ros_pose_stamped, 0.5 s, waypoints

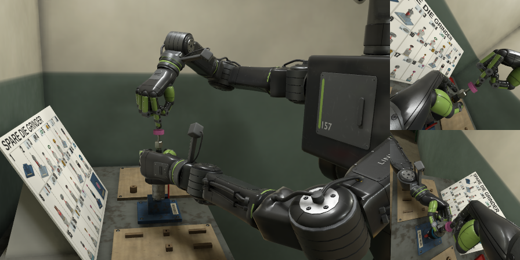R 434 -268 240, -1 0 -100, 82 57 -1, 0, tips 21 44 80, 17 48 125, 6 44 74, -10 41 66, -23 38 60. L 438 -260 169, -28 -96 -3, -96 28 1, 15, tips 15 -25 125, 15 -68 125, 6 -43 75, -10 -40 66, -21 -39 60. Base. Camera 651 617 415, -33 -92 -20, -94 33 2
right_pose: {position: {x: 0.4340, y: -0.2684, z: 0.2397}, orientation: {x: -0.464, y: -0.886, z: 0.005, w: 0.006}}
right_gripper: {position: 0.0000}
right_thumb: {thumb_x: 0.0209, thumb_y: 0.0438, thumb_z: 0.0803}
right_index: {index_x: 0.0171, index_y: 0.0482, index_z: 0.1247}
right_middle: {middle_x: 0.0061, middle_y: 0.0438, middle_z: 0.0744}
right_ring: {ring_x: -0.0101, ring_y: 0.0405, ring_z: 0.0660}
right_little: {little_x: -0.0225, little_y: 0.0385, little_z: 0.0596}
left_pose: {position: {x: 0.4382, y: -0.2604, z: 0.1687}, orientation: {x: 0.432, y: -0.574, z: 0.416, w: 0.558}}
left_gripper: {position: 0.0153}
left_thumb: {thumb_x: 0.0150, thumb_y: -0.0251, thumb_z: 0.1246}
left_index: {index_x: 0.0152, index_y: -0.0675, index_z: 0.1254}
left_middle: {middle_x: 0.0064, middle_y: -0.0435, middle_z: 0.0746}
left_ring: {ring_x: -0.0097, ring_y: -0.0401, ring_z: 0.0659}
left_little: {little_x: -0.0215, little_y: -0.0394, little_z: 0.0596}
base: {forward: 0.0000, left: 0.0000, turn_left: 0.000}

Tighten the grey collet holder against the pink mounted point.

right_pose: {position: {x: 0.4336, y: -0.2682, z: 0.2395}, orientation: {x: -0.464, y: -0.886, z: 0.005, w: 0.006}}
right_thumb: {thumb_x: 0.0215, thumb_y: 0.0437, thumb_z: 0.0808}
right_index: {index_x: 0.0168, index_y: 0.0490, index_z: 0.1248}
right_middle: {middle_x: 0.0061, middle_y: 0.0436, middle_z: 0.0752}
right_ring: {ring_x: -0.0101, ring_y: 0.0405, ring_z: 0.0659}
right_little: {little_x: -0.0227, little_y: 0.0384, little_z: 0.0597}
left_pose: {position: {x: 0.4382, y: -0.2601, z: 0.1686}, orientation: {x: 0.433, y: -0.573, z: 0.416, w: 0.558}}
left_gripper: {position: 0.0037}
left_thumb: {thumb_x: 0.0151, thumb_y: -0.0338, thumb_z: 0.1244}
left_index: {index_x: 0.0154, index_y: -0.0595, index_z: 0.1253}
left_middle: {middle_x: 0.0063, middle_y: -0.0434, middle_z: 0.0747}
left_ring: {ring_x: -0.0097, ring_y: -0.0401, ring_z: 0.0660}
left_little: {little_x: -0.0213, little_y: -0.0394, little_z: 0.0597}
